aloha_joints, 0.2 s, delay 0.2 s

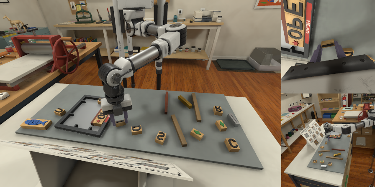R joints -48 92 99 90 88 81 -67, 796 32 42, 0 0 -100, -42 91 0, 41. Torso joints 653. Base. Camera 1160 203 469, -79 -16 -59, -17 98 -4
[-0.833, 1.603, 1.726, 1.569, 1.538, 1.417, -1.169, 0.37, 0.653, 0.000, 0.000, 0.000]

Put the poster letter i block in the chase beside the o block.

[-0.840, 1.658, 1.674, 1.607, 1.488, 1.465, -1.165, 0.30, 0.653, 0.000, 0.000, 0.000]
